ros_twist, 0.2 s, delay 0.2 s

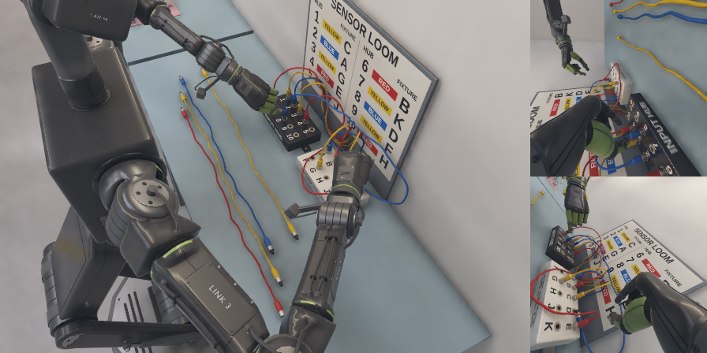R 505 -181 166, 63 24 -74, 32 78 53, 8, tips 15 30 124, 15 63 125, 6 43 74, -10 40 66, -22 39 60. L 460 161 100, 75 1 -66, -1 100 0, 12, tips 15 -28 124, 15 -66 126, 7 -43 71, -10 -41 63, -22 -39 58. Base. Camera 76 -614 896, 26 55 -79, 91 -42 0

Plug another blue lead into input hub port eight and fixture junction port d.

right_twist: {linear: {x: 0.051, y: -0.083, z: -0.082}, angular: {x: 0.57, y: 0.31, z: -0.39}}
right_gripper: {position: 0.008}
right_thumb: {thumb_x: 0.000, thumb_y: 0.000, thumb_z: 0.000}
right_index: {index_x: 0.000, index_y: 0.000, index_z: 0.000}
right_middle: {middle_x: 0.000, middle_y: 0.000, middle_z: 0.000}
right_ring: {ring_x: 0.000, ring_y: 0.000, ring_z: 0.000}
right_little: {little_x: 0.000, little_y: 0.000, little_z: 0.000}
left_twist: {linear: {x: -0.059, y: 0.000, z: 0.064}, angular: {x: 0.00, y: 0.00, z: 0.00}}
left_gripper: {position: 0.012}
left_thumb: {thumb_x: 0.000, thumb_y: 0.000, thumb_z: 0.000}
left_index: {index_x: 0.000, index_y: 0.000, index_z: 0.000}
left_middle: {middle_x: 0.000, middle_y: 0.000, middle_z: 0.000}
left_ring: {ring_x: 0.000, ring_y: 0.000, ring_z: 0.000}
left_little: {little_x: 0.000, little_y: 0.000, little_z: 0.000}
cmd_vel: {linear: {x: 0.000, y: 0.000}, angular: {z: 0.00}}
